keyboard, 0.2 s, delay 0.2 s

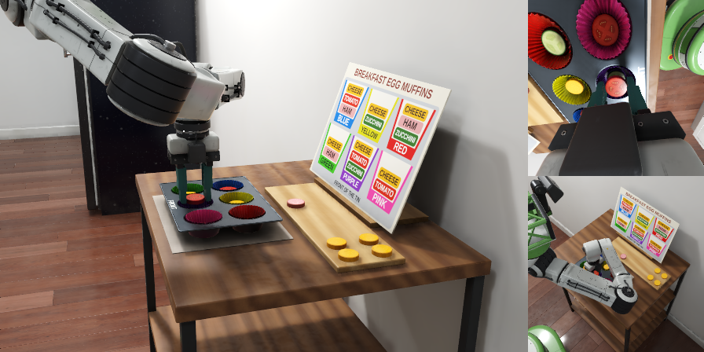R -137 392 1098, 0 100 0, -96 0 -29, 38. Base. Camera 442, 0 31 95, 100 0 0

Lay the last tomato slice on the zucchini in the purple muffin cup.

> z11
